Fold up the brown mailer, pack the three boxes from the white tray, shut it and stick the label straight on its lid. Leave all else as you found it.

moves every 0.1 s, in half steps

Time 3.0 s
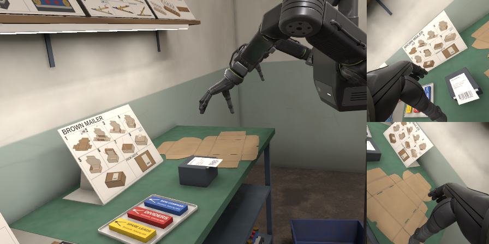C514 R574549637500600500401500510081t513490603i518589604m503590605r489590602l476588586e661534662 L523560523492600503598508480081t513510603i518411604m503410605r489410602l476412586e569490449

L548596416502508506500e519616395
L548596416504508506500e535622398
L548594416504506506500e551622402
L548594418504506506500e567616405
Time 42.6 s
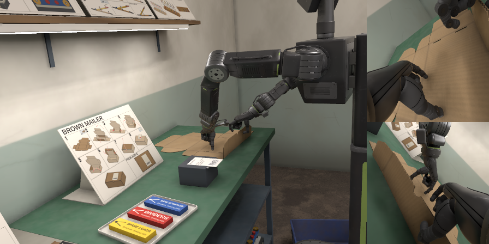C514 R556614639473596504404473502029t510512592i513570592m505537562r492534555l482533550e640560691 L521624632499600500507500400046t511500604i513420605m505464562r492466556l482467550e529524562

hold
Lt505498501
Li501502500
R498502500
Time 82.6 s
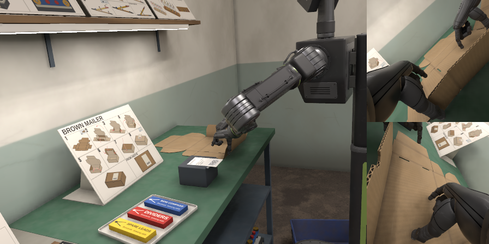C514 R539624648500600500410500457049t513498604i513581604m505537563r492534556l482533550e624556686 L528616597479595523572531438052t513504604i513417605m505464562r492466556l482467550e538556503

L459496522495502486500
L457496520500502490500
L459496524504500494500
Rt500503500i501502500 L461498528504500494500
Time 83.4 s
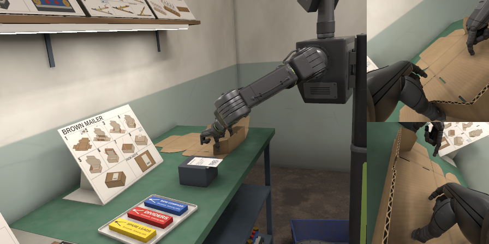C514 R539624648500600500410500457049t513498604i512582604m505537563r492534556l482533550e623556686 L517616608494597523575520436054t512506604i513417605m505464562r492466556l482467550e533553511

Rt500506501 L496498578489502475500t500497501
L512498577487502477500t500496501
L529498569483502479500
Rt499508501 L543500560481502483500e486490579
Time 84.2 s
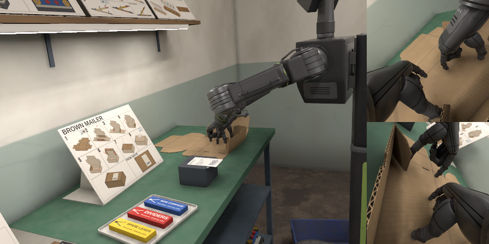C514 R539624647499600500410499457049t513498604i512581605m505537563r492534556l482533550e624556686 L530616625510599505575496434049t512502605i513417605m505464562r492466556l482467550e528551535

L538504504
Lt502502500
Ri502501499
L498502500500500500500t502503500
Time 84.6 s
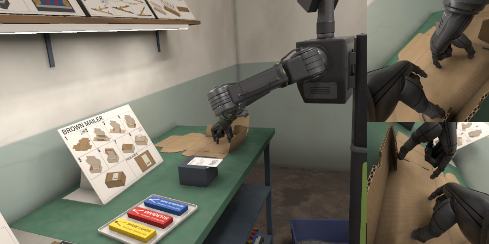C514 R539624648500600500410500457048t513498604i513581605m505537563r492534556l482533550e624556686 L534616625510599503575495434050t513503605i513417605m505464562r492466556l482467550e528552537

Rt500510500
Lt501502500
Lt500502500
Rt499510501 L496500500
R502530498i501499501 L474500499504500498500
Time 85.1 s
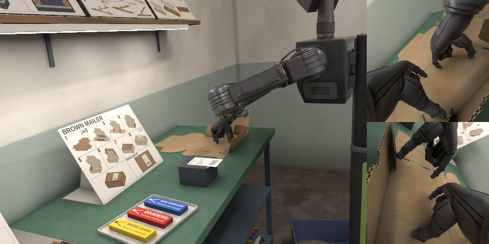C514 R539624648501600501410501457048t513499604i513583604m505537563r492534556l482533550e623556686 L533616625509600503575495434052t514505605i513417605m505464562r492466556l482467550e528552537

L448500498510500496500t499501499
L431498487516500497500
Rt500511500i502499501 L427498474522500501500
L434498459522498509500
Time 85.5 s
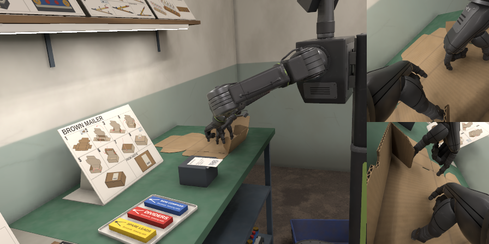C514 R539624648500600500410500457049t513498604i513581604m505537563r492534556l482533550e623556686 L525615624511599510575499434052t513505604i513417605m505464562r492466556l482467550e528551531

Ri502499501 L444500447519498517500t500499500e510500426
L459502436517498519500e514500423
L471504433513498519500t500497500i500502499
Ri501497501 L479504447509502514500t500494496i500509491
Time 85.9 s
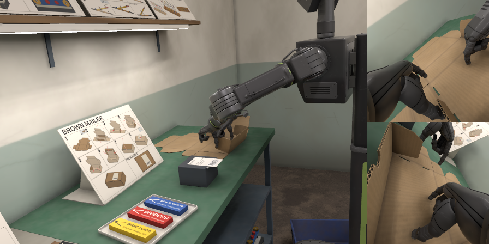C514 R539624648500600500410500457048t513499604i513582604m505537563r492534556l482533550e623556686 L517615615501598520575513435051t513504604i513418605m505464562r492466556l482467550e530552519

L479504469504508510500t500489490i500512486
L473502487496520508500t501488492i500508495l500500499
L464502496492528508500t500488498i500509501m500500498r500500498l501500498
Ri502496501 L456500500490536508500t500500497i500501497m500499500r500499500l501500500
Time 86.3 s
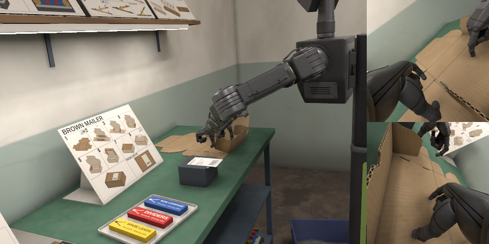C514 R539624648500600500410500457048t513499604i512582604m505537563r492534556l482533550e623556686 L513615610497598520568517429031t513491597i513430598m505464562r492466555l482467550e530550515

L452500500488542509500t499500496i500500496m500500501r500499500
L446502501487544511500t500494498i501505499m500500499r500500499l500500499
L440506505489544512500t500503498i500498498m500500501r500501500l499500500
L431516511493544514500t500501498i500499499
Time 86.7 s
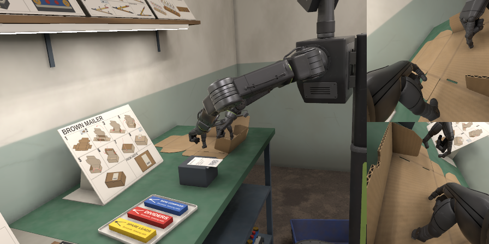C514 R539624648500600500410500457048t513499604i512582604m505537563r492534556l482533550e623556686 L507616610496599515551515415027t513488595i513433595m505463562r492466555l482467549e528543518

Ri502495501 L425526516495542516500t500496499i500505497m500500499r500500499l500500499
L421534520497540518500t499503499i499498499m500501500r500499501l501500501
Re500514494 L417534522499538518500t500502498i500498499m500501500e487436638
Ri502495502 L423524518501530518500m500500501r500500501
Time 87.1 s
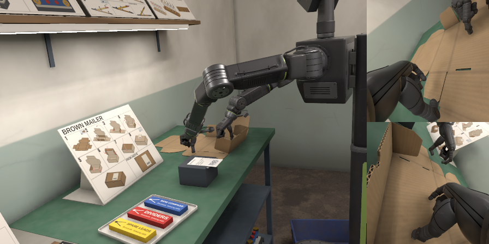C514 R539624648500600500410500457048t513499604i513582604m505537563r492534556l482533550e623556686 L494621613491598515526517405030t513490593i513432592m505464562r492466555l482467550e524533534

L443518511499524514500
L470522509e504514544
Ri501494501 L488530507e505526518
L499528512e504530506
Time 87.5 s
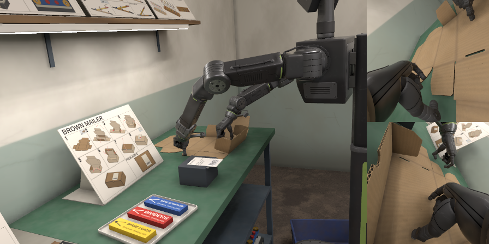C514 R539624648500600500410500457048t513499604i513581605m505537563r492534556l482533550e624556686 L487624615486598516514518403032t513491591i513430592m505463563r492466556l483467550e525533545

L505520516e502526504
L507510518e502514504
L509506520e502510506
L505504516e502506504
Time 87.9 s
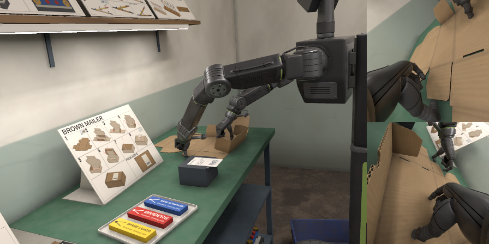C514 R539624648500600500410500457048t513499604i512581605m505537563r492534556l482533550e624556686 L488626618486598516514517403032t513491591i513430592m505463563r492466556l483467550e525536546

Ri502494500 L504504510e500506504
Le500504502
Lt501498500
hold
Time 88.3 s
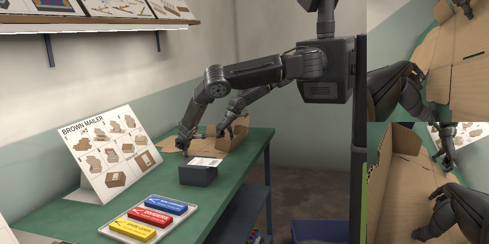C514 R539624647500600500410500457048t513498604i512581604m505537563r492534556l482533550e623556686 L489626618486598515514517403033t512493591i513430592m505463563r492466556l483467550e525536546

hold
Ri502493502 L500500506t502497500
L500496506
L500490508t503497500
Ri502493502 L502486510t503496499
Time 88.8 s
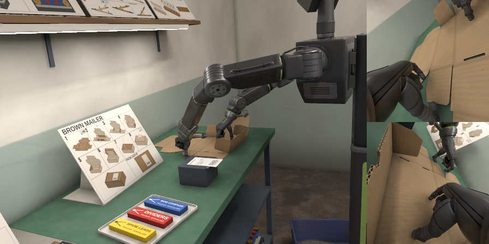C514 R539624647500600500410500457048t513498604i512581604m505537563r492534556l482533550e623556686 L489625619486598515514517403033t511493592i513430592m505463563r492466556l483467550e525535546

L503480512
L505474514
Ri502493501 L507466518t503495498
L511462525
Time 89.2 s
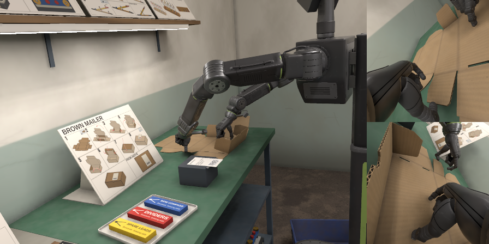C514 R539624647500600500410500457048t512498604i512581605m505537563r492534556l482533550e624556686 L489621619486598515514517403033t510493592i513430592m505463563r492466556l483467550e525532545

Ri503493501 L515458531t505495497
L516460533500502498500
L505470516t507495497
L490488490
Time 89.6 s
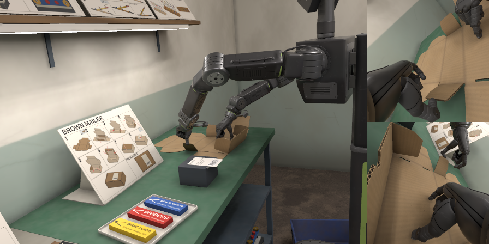C514 R539624648500600500410500457048t512498604i512581604m505537563r492534556l482533550e623556686 L491614623486598515513517402029t513488590i513430592m505463563r492466556l483467550e525525547

L478524465
L472554455t501501500
L480570465t500503500e501562482
Ri503492502 L491568486t498504501
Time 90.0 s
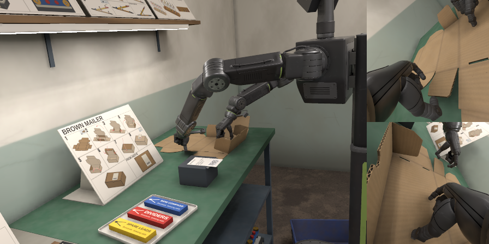C514 R539624648500600500410500457048t513498604i513581604m505537563r492534556l482533550e623556686 L488622617487598516513517402028t516488590i513430592m505463563r492466556l483467550e525530545

L504546508t497504501
L513524527t497503501
L518500535
L520482537
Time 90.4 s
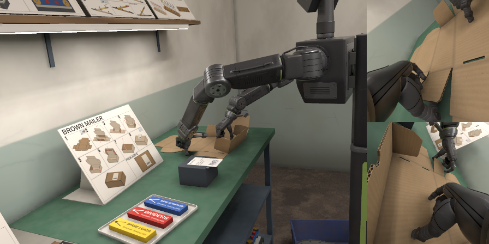C514 R539624648500600500410500457048t513498604i513581605m505537563r492534556l482533550e624556686 L490625621487598515513517402032t513491591i513430592m505463563r492466556l483467550e525536546

Ri502491501 L520460539502500498500
L520446539506500496500
L526446547508500494500
L529454557508500494500
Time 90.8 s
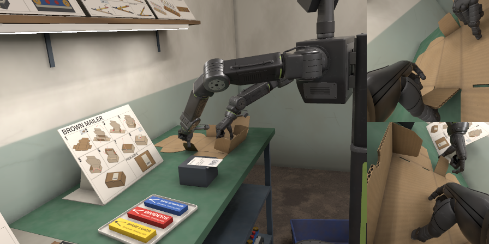C514 R539624648500600500410500457048t513498604i512581605m505537563r492534556l482533550e623556686 L493617627488598518514520403032t512492591i513430592m505463563r492466556l483467550e525531547

L533468564508500494500
L537484568508502494500t501499500
Ri503491501 L535502566
L533518562504500498500t501499499
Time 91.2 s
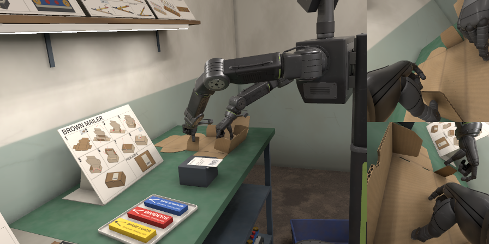C514 R539624648500600500410500457048t513498604i512581604m505537563r492534556l482533550e623556686 L499615638491597522514523404032t513491591i513430592m505463563r492466556l483467550e526530552

L529534555
Ri503491502 L526544547
L518550535
L513550525
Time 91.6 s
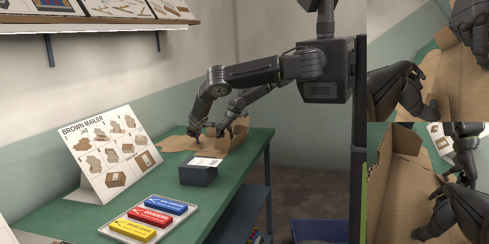C514 R539624648500600500410500457048t513498604i513581605m505537563r492534556l482533550e623556686 L504621646491597523514524404031t513491591i513430592m505463563r492466556l483467550e528538558

L505538514
L502522506
Lt499500500
hold
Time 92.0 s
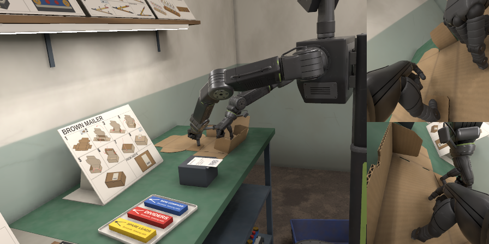C514 R539624648500600500410500457048t513499604i512581605m505537563r492534556l482533550e623556686 L504623646491597523514524404030t512490591i513430592m505463563r492466556l483467550e529541560

hold
Ri503490501 Lt501502501
L494498496
L489474485
L477452469
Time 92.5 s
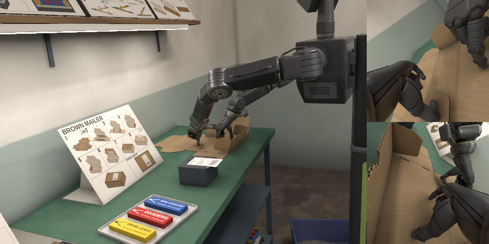C514 R539624648500600500410500457048t513498604i513581604m505537563r492534556l482533550e623556686 L504622646491597522514524404032t513491591i513430592m505463563r492466556l483467550e529540559

L468440448t500502500
L463438436500502496500
Ri502489502 L459438430496502492500t499500500
L465444434494502490500t500499500
